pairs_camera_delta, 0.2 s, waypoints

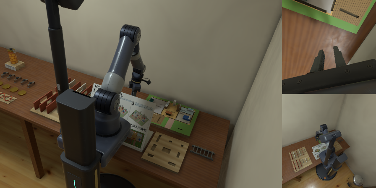R -55 16 1645, -19 82 54, 21 57 -79, 26. Base. Camera 1062, 8 -81 -57

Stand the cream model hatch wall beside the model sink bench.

position x=-53 y=-14 z=+12 rotation rx=+0.8 ry=-5.7 rz=-4.9 | base forward=+1 left=+1 turn_left=+0.0
